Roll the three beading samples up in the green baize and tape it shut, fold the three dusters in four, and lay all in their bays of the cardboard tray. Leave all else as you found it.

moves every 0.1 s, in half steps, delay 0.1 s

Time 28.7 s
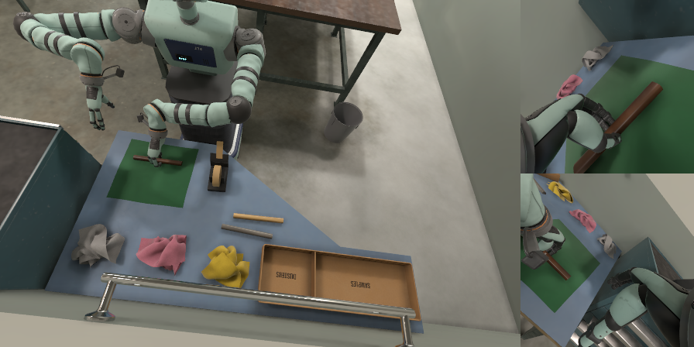C564 R386682386500600500488500401081t513490603i518589604m503590605e325648448 L426715362500600500513500599013t513475604i518449605m503449605e503655382

L503496503
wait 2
Lt501488497i499507498m500505498
Lt500496499i500502499m500502499
Lt500501500i500499500m500499500
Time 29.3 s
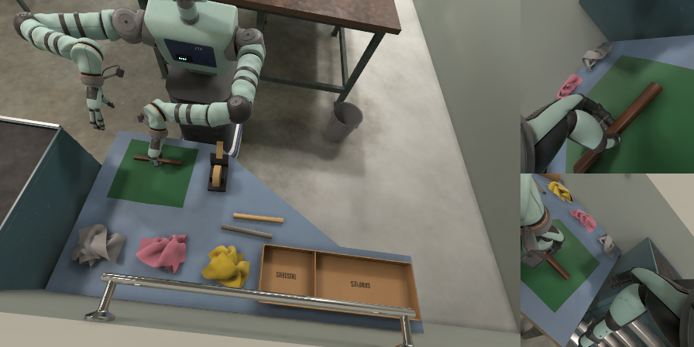C564 R386682386500600500488500401081t513490603i518589604m503590605e325648448 L427715362500600500513500599014t513475604i518448605m503449605e503655382

Lt500501500i500499500
Lt500501500i500498500m500498500
Lt500501500
Lt500502500i500498500m500498500
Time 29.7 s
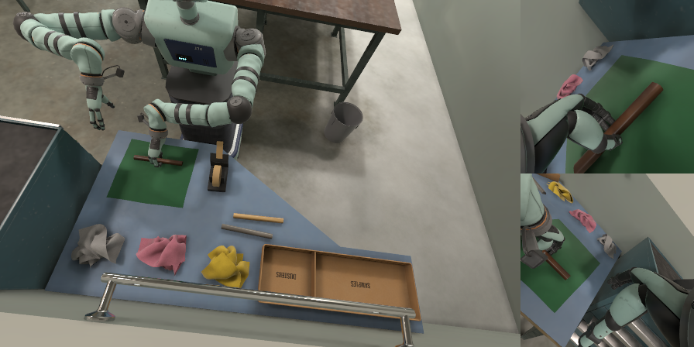C564 R386682386500600500488500401081t513490603i518589604m503590605e325648448 L427715362500600500513500599017t513477605i518447605m503447605e503655382

Lt500504500i500497500m500496500
Lt500503500i500497500m500496500
Li500497500
Lm500498500
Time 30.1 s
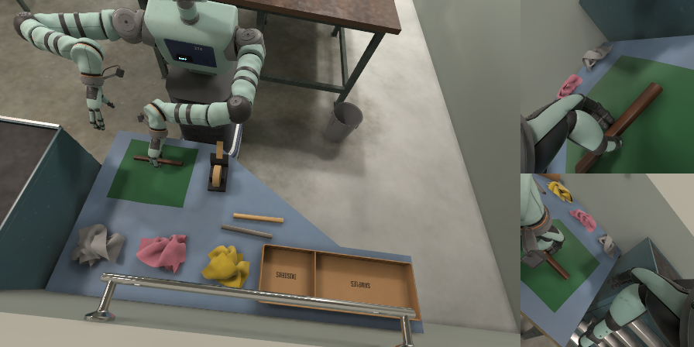C564 R386682386500600500488500401081t513490603i518589604m503590605e325648448 L427715362500600500513500599024t513480605i518444605m503443605e503655382

hold
Lt500502500i500497500m500497500
L502494502m500498500
L502492502
hold
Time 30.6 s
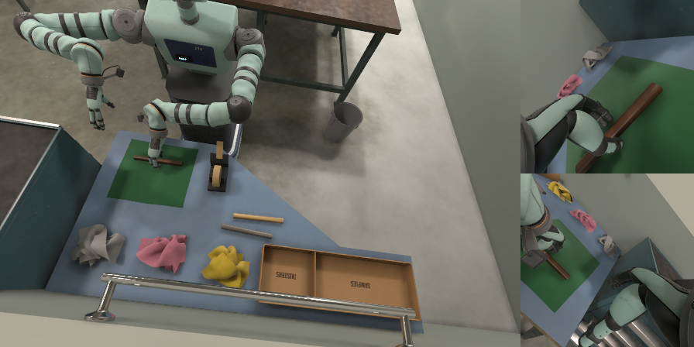C564 R386682386500600500488500401081t513490603i518589604m503590605e325648448 L427715362500600500513500599029t512482605i518440605m503440605e503655382

hold
hold
L504478501m500499500
L504458499t500501500i500499500
L507446497
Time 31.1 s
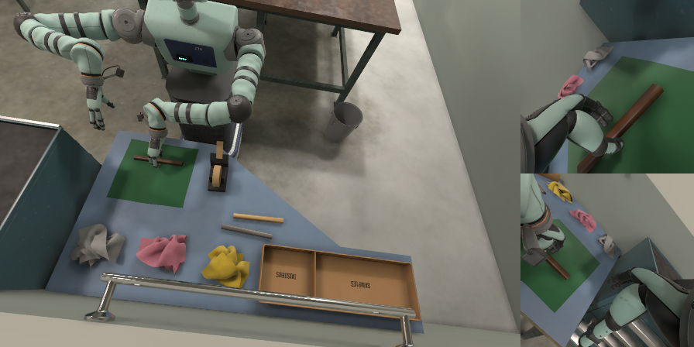C564 R386682386500600500488500401081t513490603i518589604m503590605e325648448 L427713362500600500513500599030t512482605i518439605m503439605e504654382

L511440496
L519442488
L532446476
L547450465
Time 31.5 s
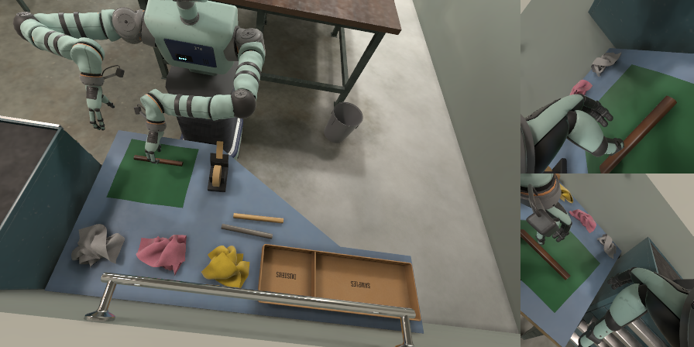C564 R386682386500600500488500401081t513490603i518589604m503590605e325648448 L429701360500600500513500599031t512483605i518438605m503439605e507646382

L559452456
L569454450500498500500
L576458445
L581464442
